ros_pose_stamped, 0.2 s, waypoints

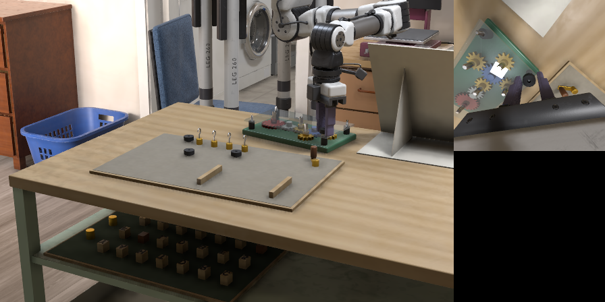R 772 -160 59, 0 1 -100, 100 2 0, 31. Base. Camera 2339 -992 604, -89 33 -32, 35 94 -1
pose: {position: {x: 0.7723, y: -0.1602, z: 0.0589}, orientation: {x: -0.699, y: -0.715, z: -0.003, w: 0.002}}
gripper: {position: 0.0315}
base: {forward: 0.0000, left: 0.0000, turn_left: 0.000}

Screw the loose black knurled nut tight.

pose: {position: {x: 0.7724, y: -0.1604, z: 0.0599}, orientation: {x: -0.706, y: -0.709, z: -0.003, w: 0.002}}
gripper: {position: 0.0005}
base: {forward: -0.0002, left: -0.0001, turn_left: 0.000}
